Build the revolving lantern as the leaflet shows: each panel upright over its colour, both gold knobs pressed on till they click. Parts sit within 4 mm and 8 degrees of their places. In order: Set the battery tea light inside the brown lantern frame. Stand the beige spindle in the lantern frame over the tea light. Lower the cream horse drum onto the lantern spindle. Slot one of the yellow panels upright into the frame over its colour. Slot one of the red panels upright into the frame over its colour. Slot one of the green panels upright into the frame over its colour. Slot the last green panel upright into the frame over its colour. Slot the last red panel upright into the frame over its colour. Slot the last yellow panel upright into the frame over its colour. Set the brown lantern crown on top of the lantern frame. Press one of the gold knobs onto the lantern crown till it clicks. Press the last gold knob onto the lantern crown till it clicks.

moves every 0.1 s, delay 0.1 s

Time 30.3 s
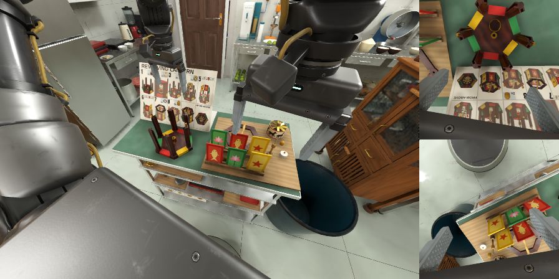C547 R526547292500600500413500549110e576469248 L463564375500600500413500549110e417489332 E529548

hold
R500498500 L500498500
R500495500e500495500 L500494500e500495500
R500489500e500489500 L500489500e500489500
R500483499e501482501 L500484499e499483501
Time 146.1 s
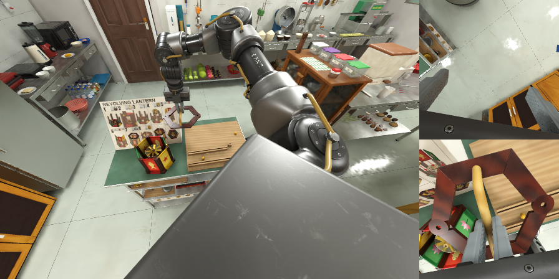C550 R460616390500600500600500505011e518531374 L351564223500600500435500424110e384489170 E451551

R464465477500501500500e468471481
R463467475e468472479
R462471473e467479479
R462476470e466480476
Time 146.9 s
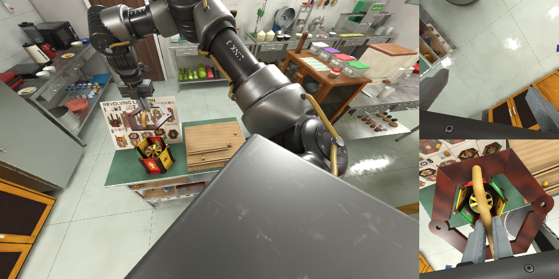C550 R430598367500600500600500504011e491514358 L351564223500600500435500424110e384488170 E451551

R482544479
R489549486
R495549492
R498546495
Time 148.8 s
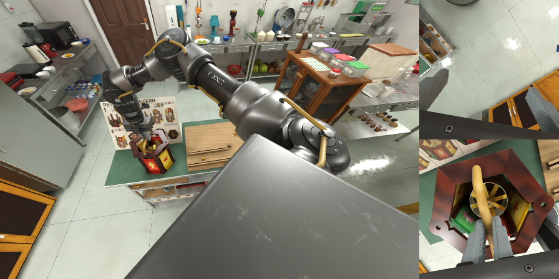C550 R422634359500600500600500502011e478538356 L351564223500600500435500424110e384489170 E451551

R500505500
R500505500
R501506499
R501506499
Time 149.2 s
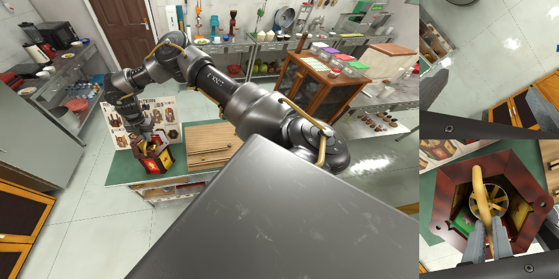C550 R422636359500600500600500502011e478540356 L351564223500600500435500424110e384488170 E451551

R500505500
R500505501
R500505500
R500506500
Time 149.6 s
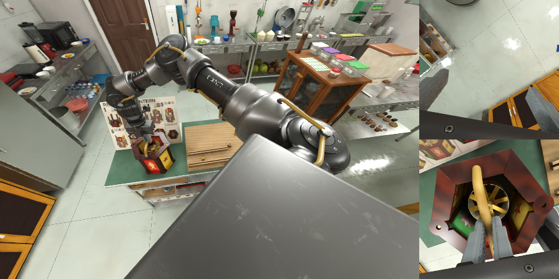C550 R422639359500600500600500502011e478542356 L351564223500600500435500424110e384488170 E451551

R500505500
R501505500
R501505500
R500504500
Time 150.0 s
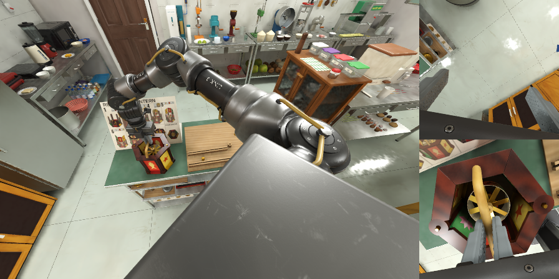C550 R422641359500600500600500502011e477543356 L351564223500600500435500424110e384488170 E451551

R500502500
hold
hold
R500500500
hold
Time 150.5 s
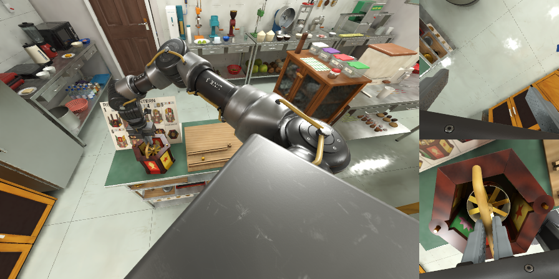C550 R422642359500600500600500502011e477544356 L351564223500600500435500424110e383488170 E451551

hold
hold
R500500500500500500519
hold
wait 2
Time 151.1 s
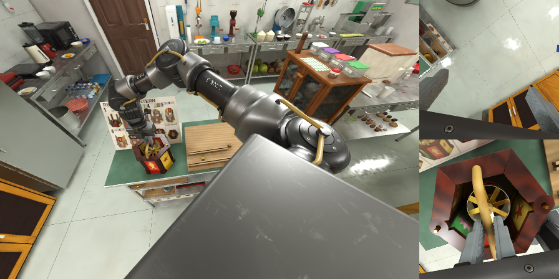C550 R422642359500600500600500502022e477544356 L351564223500600500435500424110e384489170 E451551

hold
R500494500
R501485500
R501470500
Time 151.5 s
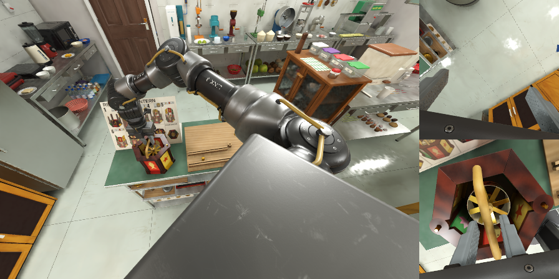C550 R422640359500600500600500502030e477543356 L351564223500600500435500424110e384488169 E451551

R503457500500499500510
R508449500500498500500
R515449499500497500500
R525460500
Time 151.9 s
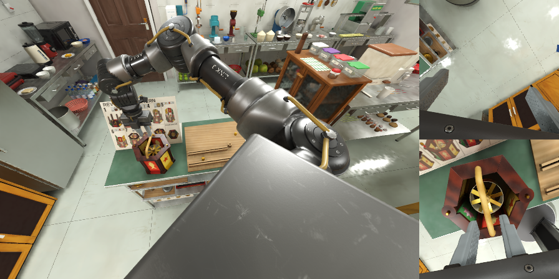C550 R425623359500600500600500504037e481533358 L351564223500600500435500424110e384488170 E451551

R534475501500498500500
R544496502e539490520
R549514502500498500500e539501521
R550528501499498499500
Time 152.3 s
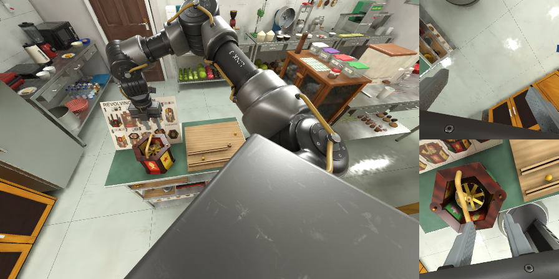C550 R439615359499600501600500507040e495524364 L351564223500600500435500424110e384489170 E451551

R547534501499497499500
R544538501
R542540500500498500500
R540542500500498500500
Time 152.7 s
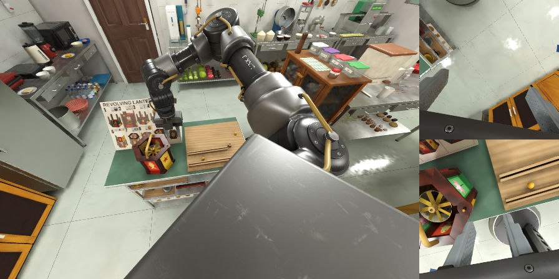C550 R459630359500600500599500510040e509531372 L351564223500600500435500424110e383489169 E451551

R538543500500497500500
R537544501
R537545500500498500500e529536508
R534545501500498500500e526534505
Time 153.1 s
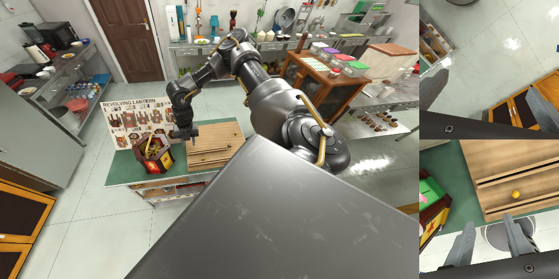C550 R474648360500600500599500513040e520543377 L351564223500600500435500424110e383489170 E451551

R533546500500497500500e524532503
R528541501e523532501
R522534500e520531499
R514525500500499500500e513520499
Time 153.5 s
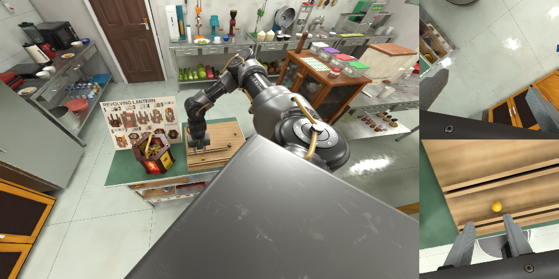C550 R487665360500600500599500516040e530557378 L351564223500600500435500424110e384488169 E451551

R508517500
R502508500
hold
R500500500
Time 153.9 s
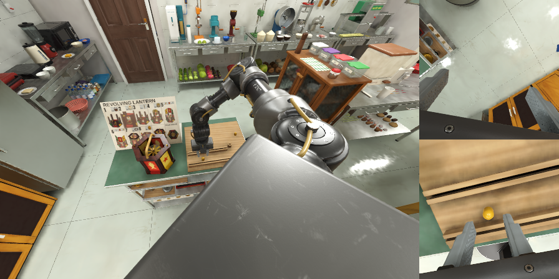C550 R490672360500600500598500517040e533563378 L351564223500600500435500424110e383489169 E451551

hold
hold
R500505500
R499512499
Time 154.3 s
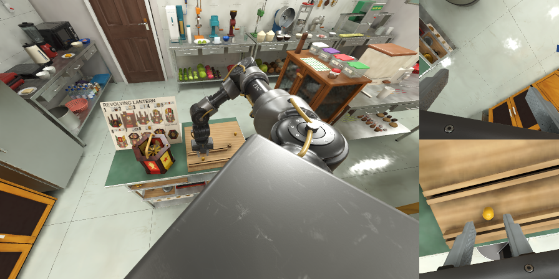C550 R490672360500600500598500517040e534563378 L351564223500600500435500424110e383489169 E451551

R499519499
R499523499
R500520500
R500514500500500501500
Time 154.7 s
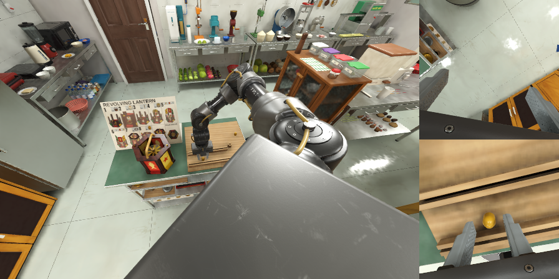C550 R489680360501600500598499517040e532568377 L351564223500600500435500424110e384489170 E451551

R500507500
hold
hold
R501500499500500500460
hold
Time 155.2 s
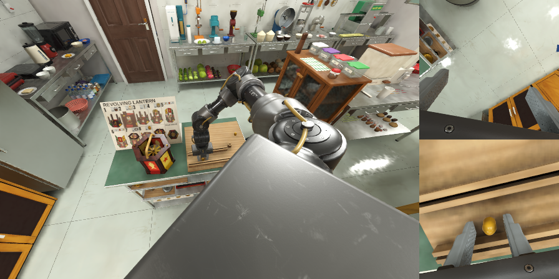C550 R489683360500600500598500517040e531571376 L351564223500600500435500424110e383489170 E451551

hold
R500500500
hold
hold
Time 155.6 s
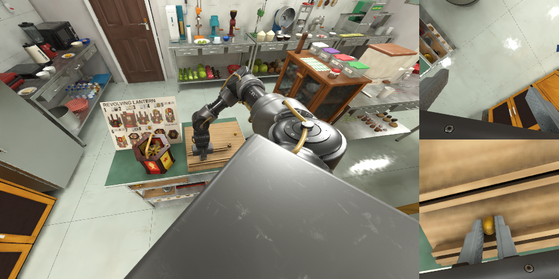C550 R490683360500600500598500517017e532571376 L351564223500600500435500424110e383489169 E451551

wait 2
R500492500
R499482500
R497469500
R492459500e501472505
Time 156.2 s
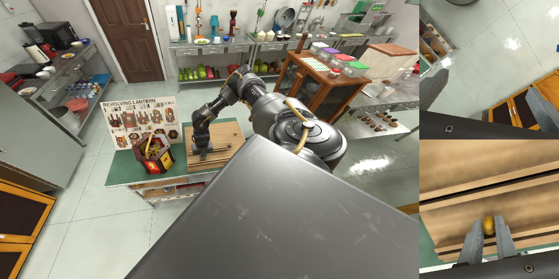C550 R490679360500600500598500517017e533569377 L351564223500600500435500424110e383489169 E451551

R484453500e492468504
R476452499500499499500
R468456499
R462460499
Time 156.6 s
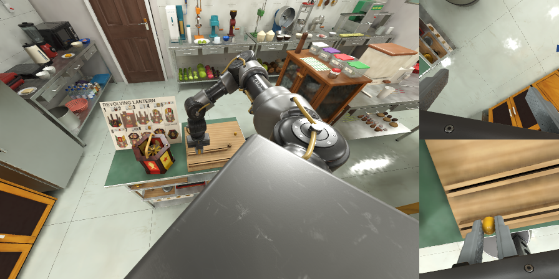C550 R483661360499600500598501518017e530557378 L351564223500600500435500424110e383488170 E451551

R457465499
R455468499
R452471499
R451474499
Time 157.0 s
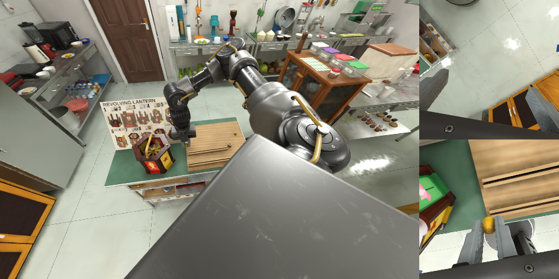C550 R467646359500600500598500518017e517548376 L351564223500600500435500424110e384488170 E451551

R450477499500499500500
R449478499e457485482
R448480499
R448482499
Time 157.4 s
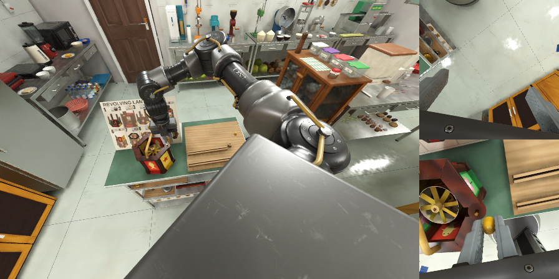C550 R446636359500600500598500519017e500542370 L351564223500600500435500424110e384488170 E451551

R447484499
R447487499
R446491499
R447496499
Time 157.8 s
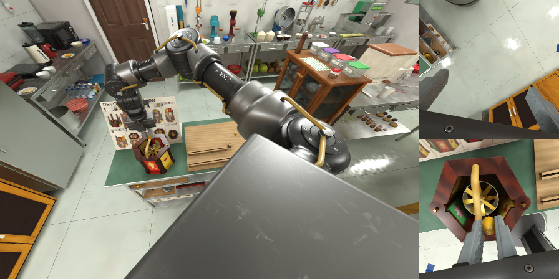C550 R424629358500600499598500519017e481539359 L351564223500600500435500424110e384488170 E451551

R451503499
R459511500
R474519500501499501500
R487521501
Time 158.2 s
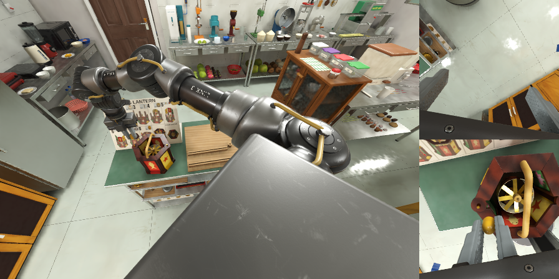C550 R405630358501600499598500519017e461545339 L351564223500600500435500424110e384488170 E451551

R497519502
R501513502
hold
hold
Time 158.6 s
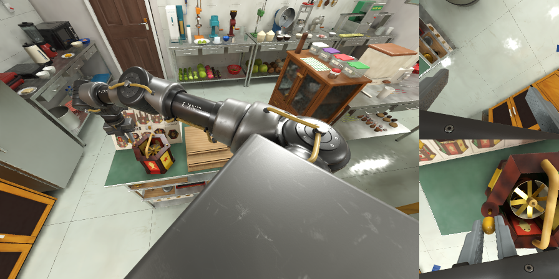C550 R401637358500600500598500520017e457552332 L351564223500600500435500424110e384488170 E451551

hold
R500500499
hold
R500501500
